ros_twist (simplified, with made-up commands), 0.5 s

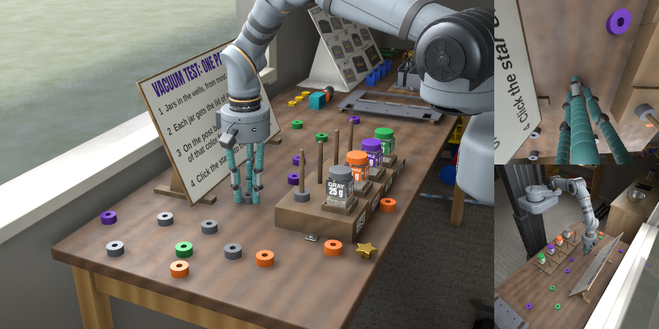R 593 -31 16, 0 0 -100, -69 -72 0, 29. Base. Camera 71 939 590, 43 -80 -42, -89 -46 -4

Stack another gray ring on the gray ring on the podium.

twist: {linear: {x: -0.023, y: 0.003, z: 0.127}, angular: {x: 0.00, y: 0.00, z: 0.00}}
gripper: {position: 0.024}
cmd_vel: {linear: {x: 0.000, y: 0.000}, angular: {z: 0.000}}
